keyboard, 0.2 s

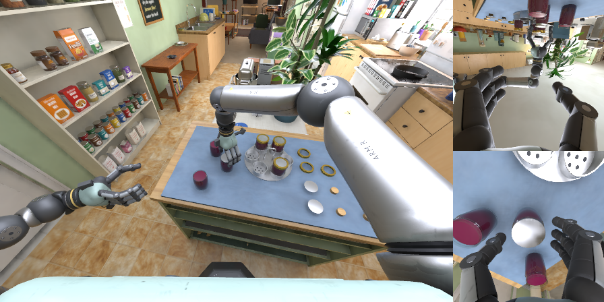R 3 553 466, 2 100 -2, 58 -3 -82, 79, tips 0 -49 145, 23 48 147, 0 48 147, -23 47 147. L -292 428 264, 90 2 43, -43 -1 90, 83, tips 0 52 145, 23 -49 147, 0 -49 147, -23 -49 147. Base. Camera 1544, 0 74 67, 100 0 0

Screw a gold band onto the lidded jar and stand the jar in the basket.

R> d7 r14 e1
